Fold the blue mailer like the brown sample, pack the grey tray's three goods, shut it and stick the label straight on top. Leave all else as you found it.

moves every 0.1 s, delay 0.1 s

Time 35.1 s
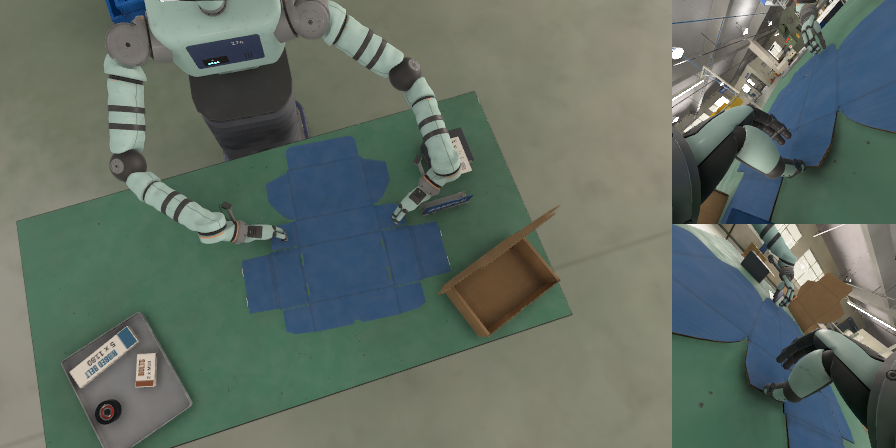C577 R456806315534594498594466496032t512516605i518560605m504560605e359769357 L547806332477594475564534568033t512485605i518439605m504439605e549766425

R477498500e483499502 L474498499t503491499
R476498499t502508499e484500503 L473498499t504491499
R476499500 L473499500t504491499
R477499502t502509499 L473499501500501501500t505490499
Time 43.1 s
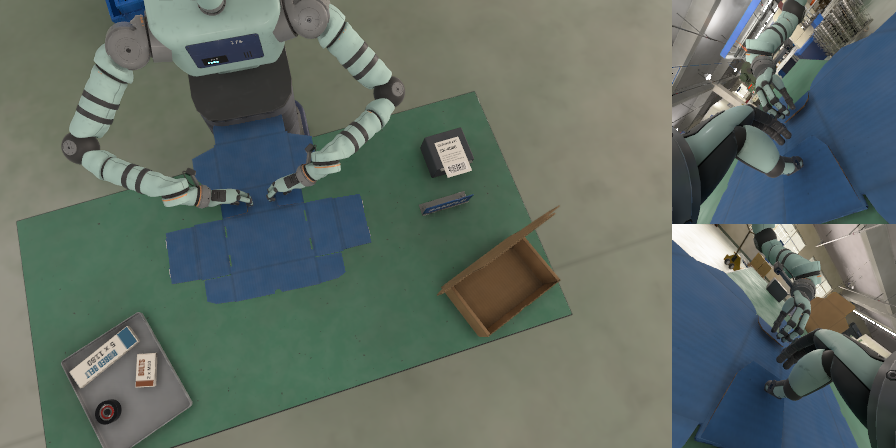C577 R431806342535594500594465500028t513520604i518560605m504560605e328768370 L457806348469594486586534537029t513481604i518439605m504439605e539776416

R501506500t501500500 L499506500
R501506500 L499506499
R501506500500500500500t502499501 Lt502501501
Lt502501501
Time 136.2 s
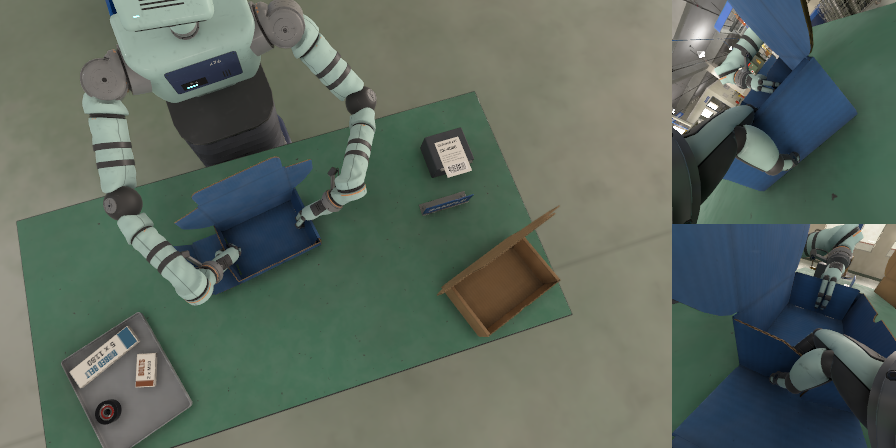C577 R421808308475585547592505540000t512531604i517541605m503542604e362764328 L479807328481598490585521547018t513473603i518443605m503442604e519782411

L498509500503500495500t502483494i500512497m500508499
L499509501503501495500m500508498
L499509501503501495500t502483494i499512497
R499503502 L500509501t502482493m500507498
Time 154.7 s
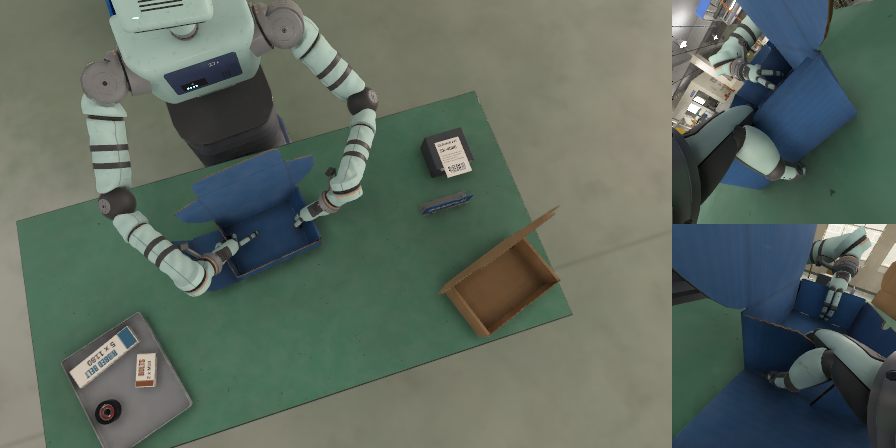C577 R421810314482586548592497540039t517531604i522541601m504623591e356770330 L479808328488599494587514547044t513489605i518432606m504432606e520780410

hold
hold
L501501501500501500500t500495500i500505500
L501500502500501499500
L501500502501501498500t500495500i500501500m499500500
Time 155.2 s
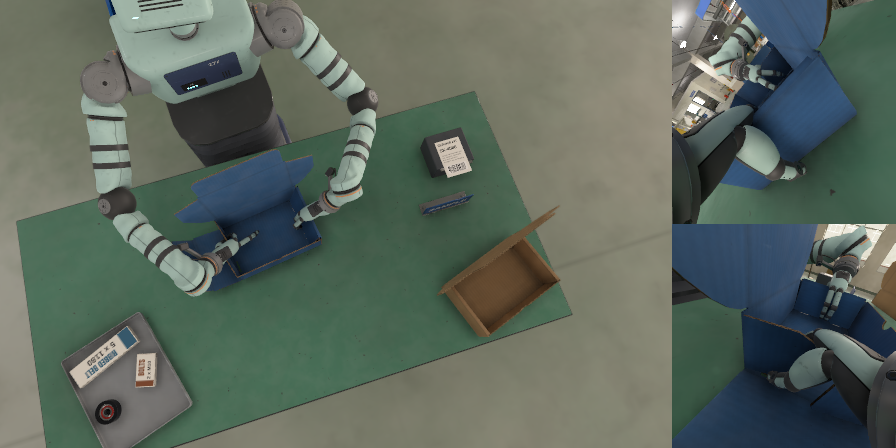C577 R421810314482586548592497540039t517531604i522541601m504623591e356770330 L479808328488599494587513547041t513487605i518434606m504432605e520780410

L501500501501501498500t500496500i500499500m500499500
L501499501501501498500t500496500
L501499502501501498500t500496500
L501499502t500496500
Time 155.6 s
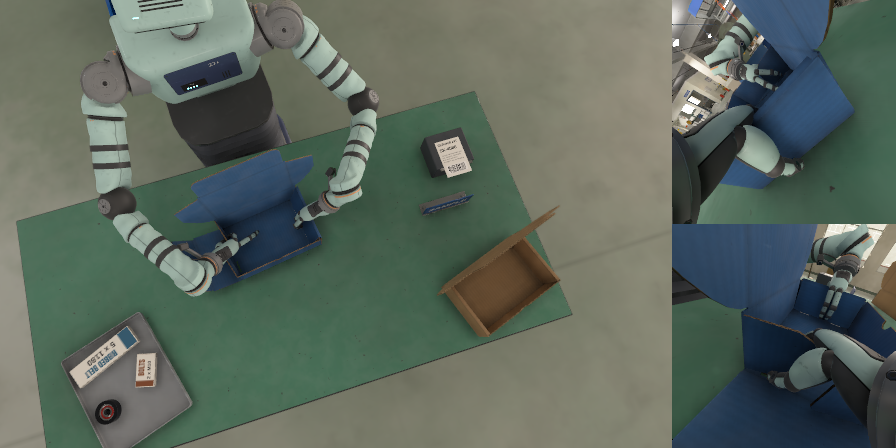C577 R421810314482586548592497540039t517531604i522541601m504623591e356770330 L480808329491600496588510546037t513482605i518433606m504432605e521779409

L501498501500501499500t500496500
L501498501500501499500t500496500
L501498501501500499500t500496500i500500499
L500498501501500498500t500496500
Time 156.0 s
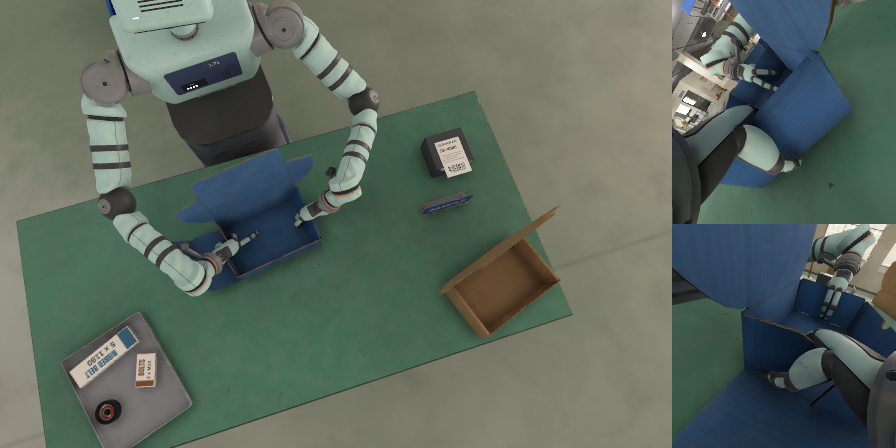C577 R421810314482586548592497540038t517531604i522541601m504623591e356770330 L480808329493600496589508545033t513478605i518432606m504431605e521778409

L500498500
Lt500496500
L500498501t500496500
L501498501500500499500t500496500
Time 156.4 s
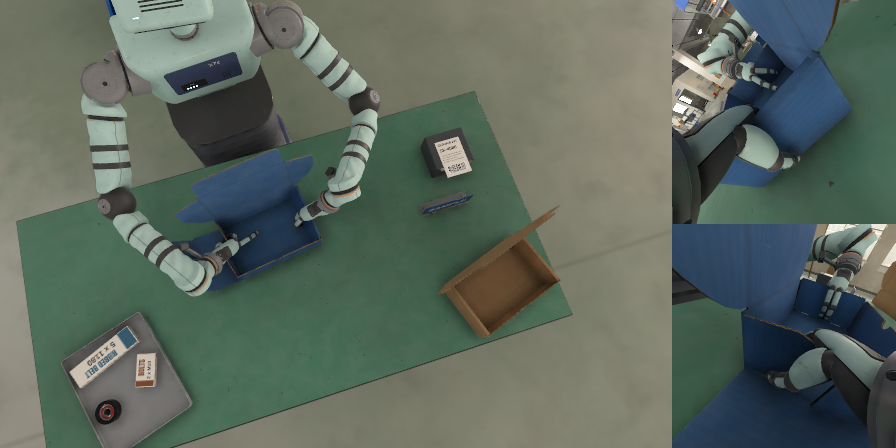C577 R421810314482586548592497540039t517531604i522541601m504623591e356770330 L480807329495600497589506545030t513473605i518431605m504431605e521777408

L501498501t500496500
Lt500496500
Lt500494498i500505500m500503500
Lt502479490i500516498m500509498
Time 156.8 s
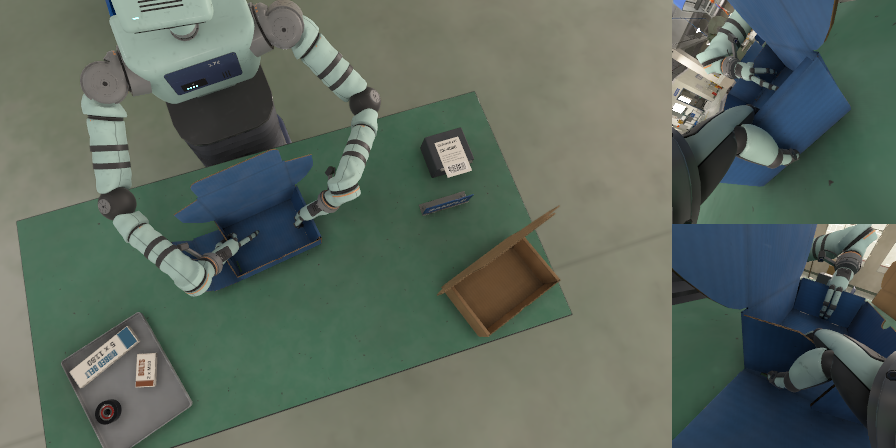C577 R421810314482586548592497540038t517531604i522541601m504623591e356770330 L481807329496600497589505545027t513470605i518431605m504431605e521777408

Lt505467480i499525495m500514497
L500498500500500501500t505465477i499524493m500512497
Lt506464476i499518494m500510498
Lt506463475i500512495
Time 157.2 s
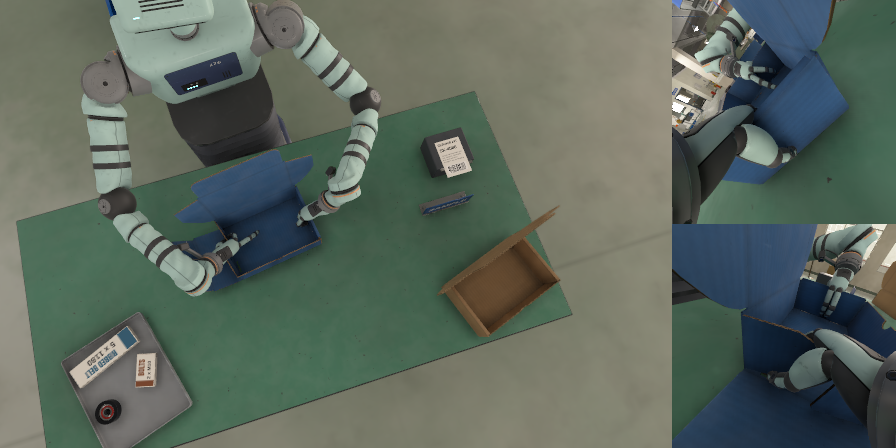C577 R421810314482586547592497540039t517531604i522541601m504623591e355770331 L481808329497600498589503545006t513465603i517449603m504444602e521776408

L498497501t505467480i500510497
Rt500512496 L498500501t504473485i500505498m500499500
L499503501t503477488i500502499m500497501
L499505502t503480490i500499500m500496501
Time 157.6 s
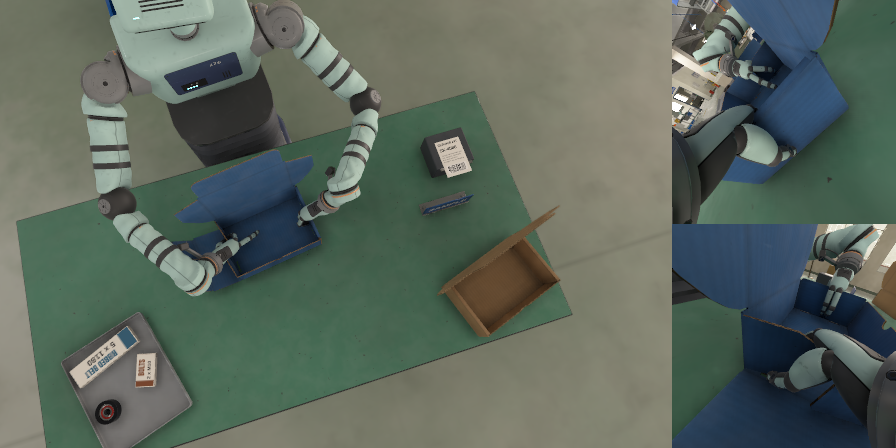C577 R421810314482586547592497540039t517531604i522541601m504623591e356770331 L481808329498600498589503545005t513465604i517448603m504446603e521776408

L500508502t502482492i500499500
L500511502t502483493i500499500m500498501
L500513502499499502500t502484494i500502500m500498501
Lt502486495i500502500
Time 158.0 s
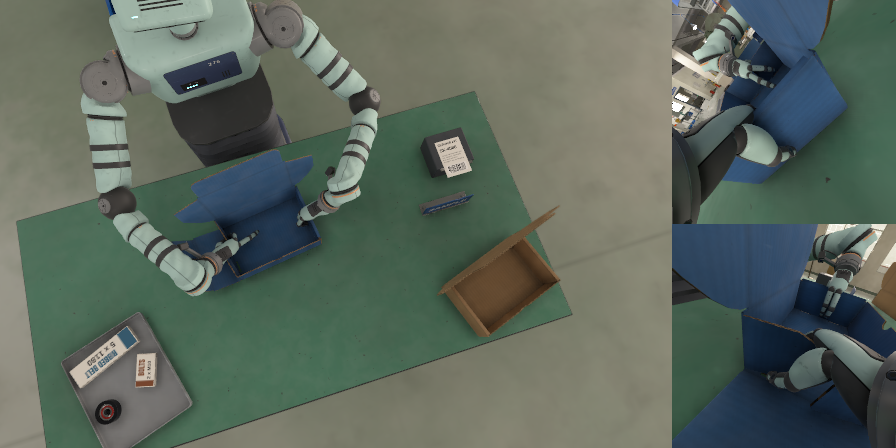C577 R421810314482586547592497540039t517531604i522541601m504623591e356770331 L481808330498600498589503546008t512464604i517445604m504442604e521777408

Li500501500
Lt503487495m500499500
hold
hold
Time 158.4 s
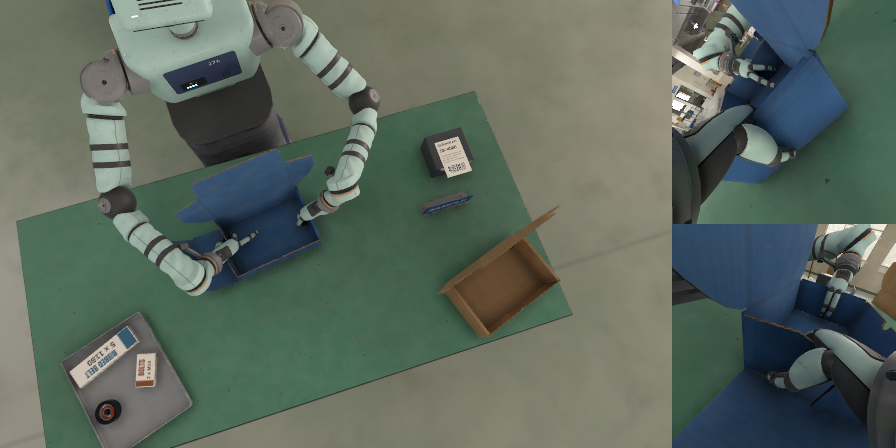C577 R421810314482586548592497540039t517531604i522541601m504623591e356770330 L481808330498600498589503546010t512465604i517445604m504441604e521777408

L501513502t502487495
L502515502
hold
Li500501500
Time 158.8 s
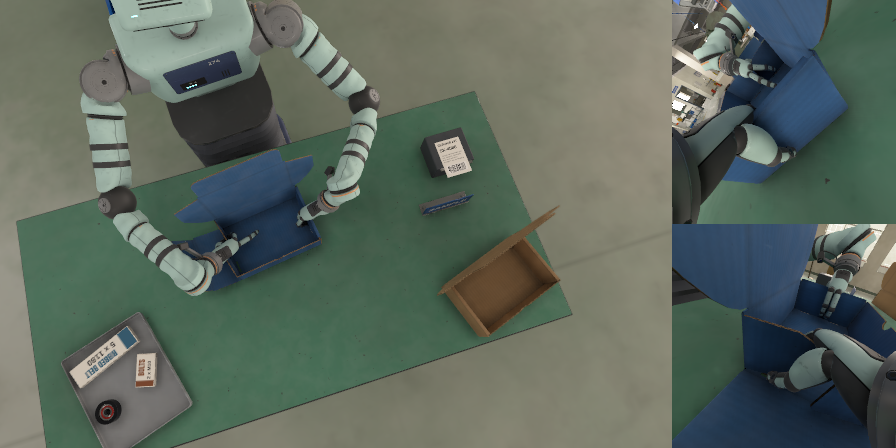C577 R421810314482586548592497540039t517531604i522541601m504623591e356770331 L481808330498600498589503546010t512465604i517445604m504441604e521777408

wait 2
L501514502500501502500t503484494i500503499m500501500
L501514502501501501500t505474487i500510497m500504499
L501513502501500500500t506469482i500514495m500506498
L501513502501500500500
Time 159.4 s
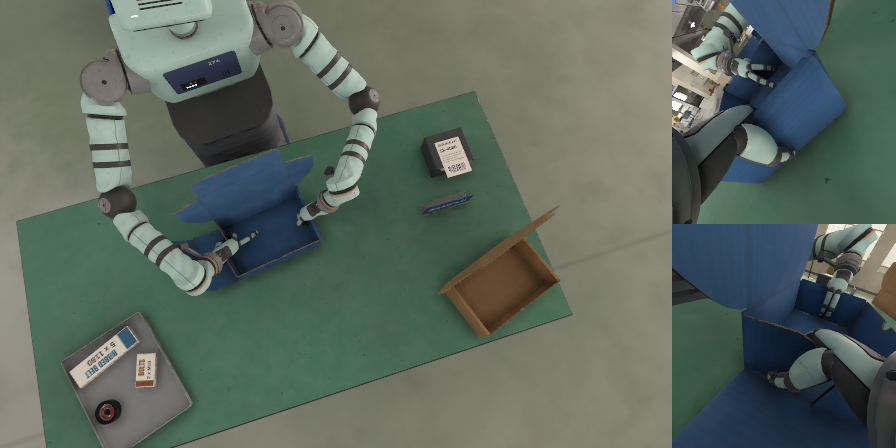C577 R421810314482586548592497540039t517531604i522541601m504623591e356770330 L481808330500600499589501546007t512464604i517446604m504444603e521776407

L501512501501500500500
L501511501501500500500m500503499
hold
hold
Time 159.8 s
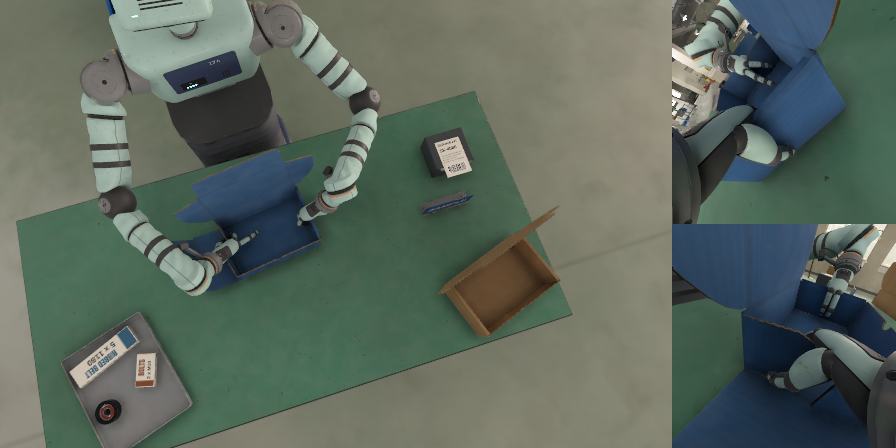C577 R421810314482586547592497540039t517531604i522541601m504623591e356770330 L481808330502600500589498546004t512463603i517447603m503445603e521775407

hold
L500513501t505472484i500511496
L500514501501500501500t505473484i500510496m500501499
L500516502m500501500
L500517501501500501500t505474485
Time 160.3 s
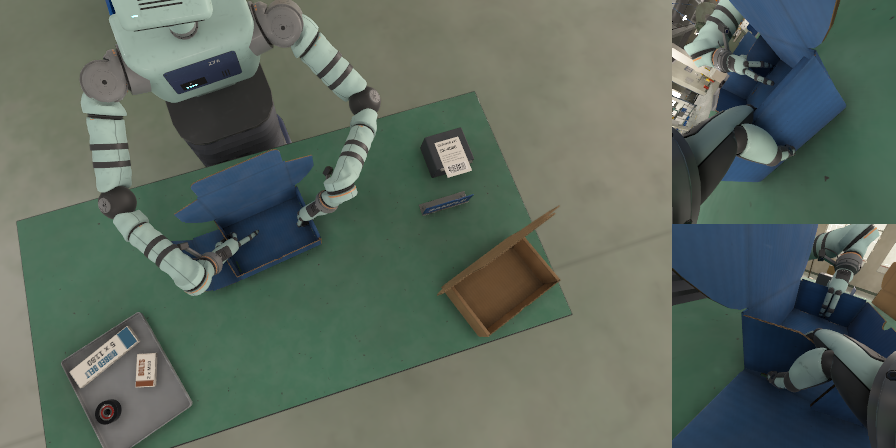C577 R421810314482586547592497540039t517531604i522541601m504623591e356770331 L481808330503600500589497546004t512463603i518447603m503445603e521775406

hold
hold
R499502500t500509497i496493496 L500512501t505475486i499509497
R499501500t500503499i499498499 L500508501t505476487m500501500
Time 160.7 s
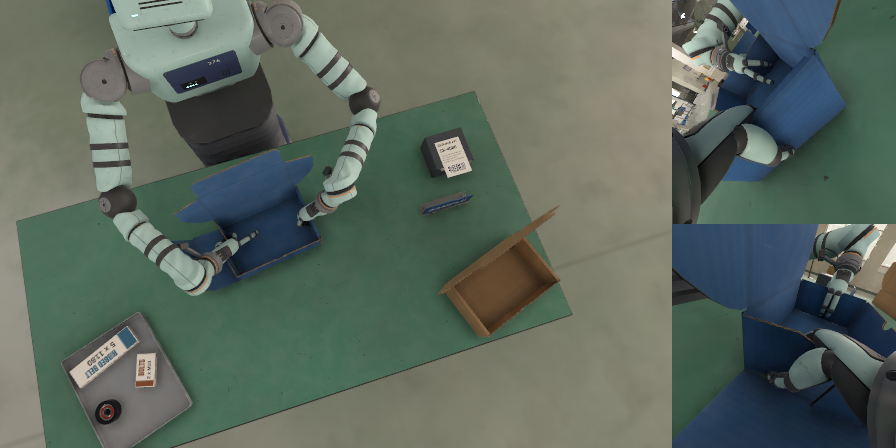C577 R421810314482586548592497540039t516530604i522541601m504623591e356770330 L481808330503600501589497546004t512463603i517447603m503445603e521775406

R499499500t500499500i500501500 L500506501i500508497
R498497500t500499500 L500504501t504477488
R498496500t500499500i501502500 Lm500501499
R497493500t500498500i501502500 Lt504478488
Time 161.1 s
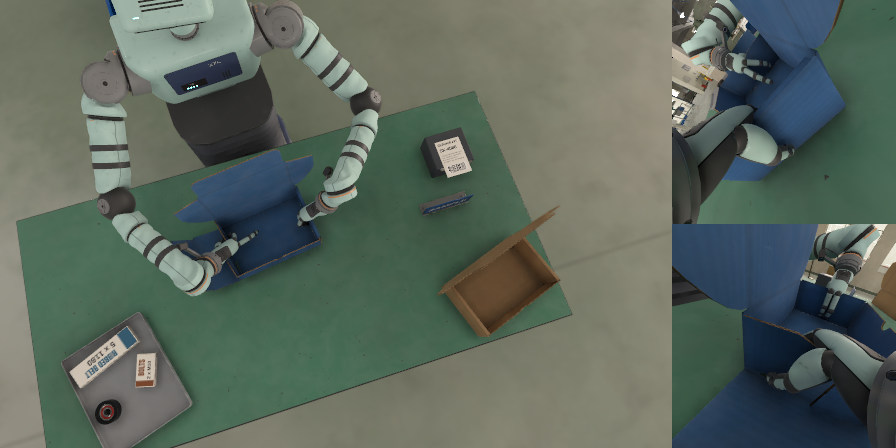C577 R421809314482586547592497540042t517528605i522542601m504623591e355770330 L482808330503600501589497546004t512462603i518446604m503444604e522775406

R496484497t499491500i503511502m500490507 L499504502t504479489
R495477495t498485500i500519504m500482511
R496483497t497486500i498519504m500479512
R498494499i496514502m500480508
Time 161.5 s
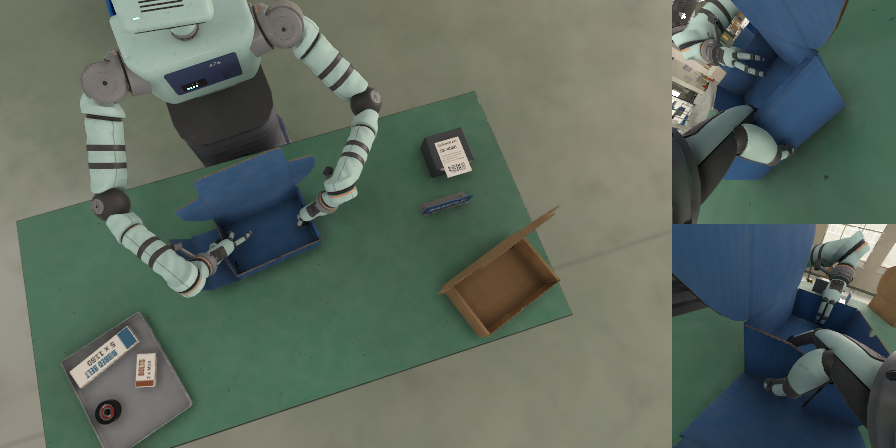C577 R419802312482586547592497540055t515515605i523560605m504607601e353766329 L482808330503600501589497546005t512461603i518445604m503443603e522775407

Rm500485504
Ri496504500m500489501
Rt499499500m500493500 Lt504480490
Rm500494500
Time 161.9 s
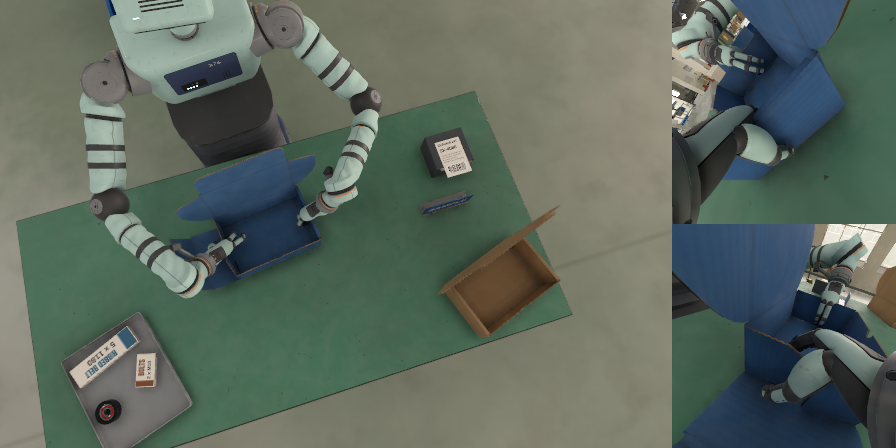C577 R419802312482586548592497540054t513512605i519567605m504590605e353766329 L482808330502600501589497546005t512461603i518445604m503443603e522775407

Rm500495500
R499500500m500495500
Rm500495500
Rm500495500
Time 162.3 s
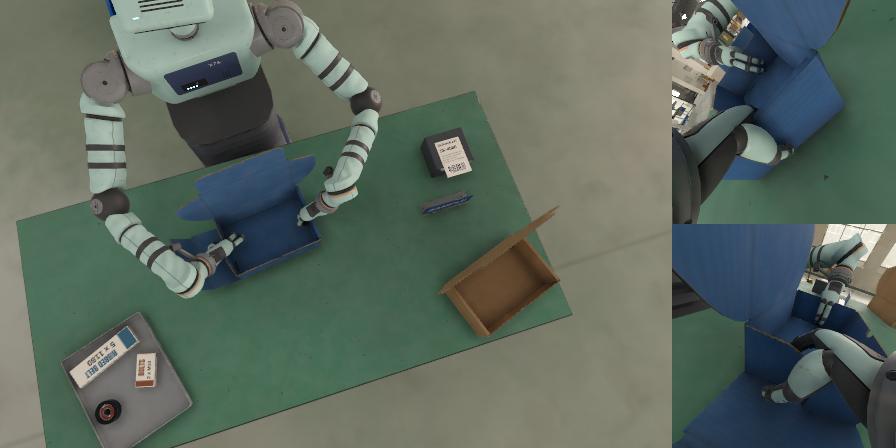C577 R419802312482586548592497540052t513511605i518567605m504584605e353766329 L482808330502600501589497546005t512461603i518445604m503443603e522775407

Rm500496500
Rm500496500
Rm500496500
Rm500495500
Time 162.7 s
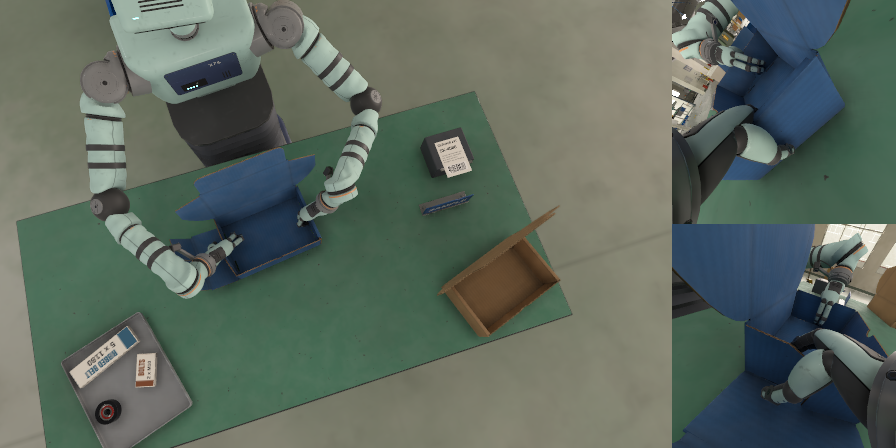C577 R419802312482586548592497540049t513511605i518567605m504578605e353766329 L482808330502600501589497546005t512461603i518445604m503443603e522775407

Rm500495500
Rm500495500
R501498497496500498500m500496500 L499504501500501500500
R505495490490501494500m500496500 L499504501501501499500
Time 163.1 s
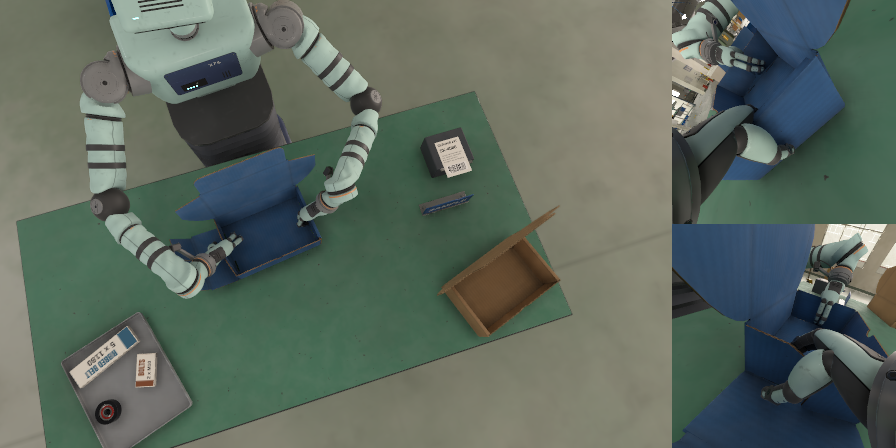C577 R419802311483587546592497540046t513511605i518567605m504572605e353766329 L482808330503600501589497545005t512461603i518445604m503443603e522775407

R507493484486502491500m500496500 L499504501501500498500
R507493483484502491500 L499504501501500498500
R508493483484502491500 L499504501
R509493484484502490500 L499504501501500499500
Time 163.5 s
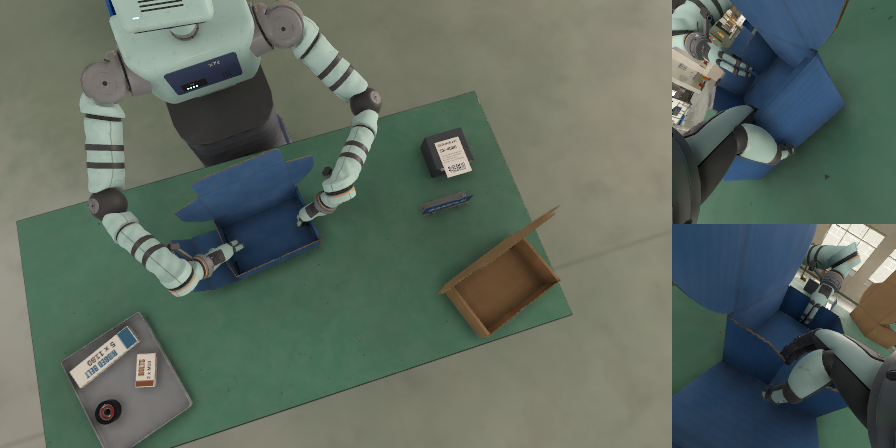C577 R423800303497597525592493539044t513511605i518567605m504569605e351767329 L481808330505600502589494545005t512461603i518445604m503443603e522774406

R513494491486502492500 L499504501501500499500
R519494500489501494500
R523494507492501496500
R523495510493501497500
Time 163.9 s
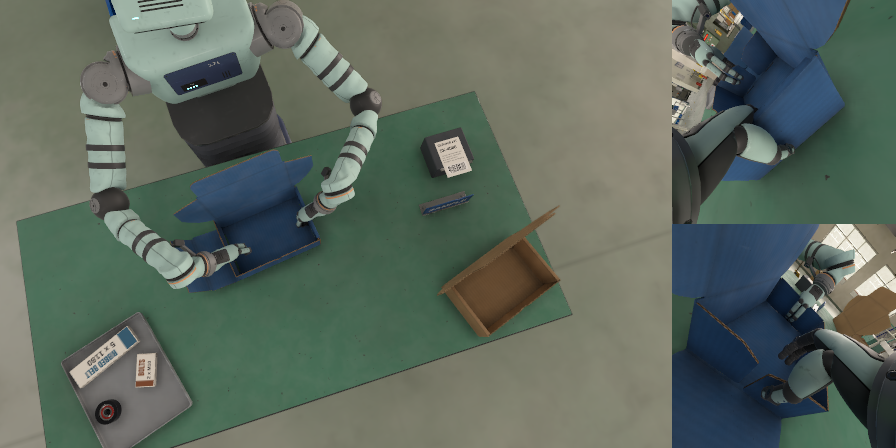C577 R431798301506600508592491538044t513511605i518567605m504568605e352769330 L481808330506600503589493545005t512461603i518445604m503443603e522774405

R515488508495500498500
R502476503498500499500
R484471497500501499500
R467475493501502499500
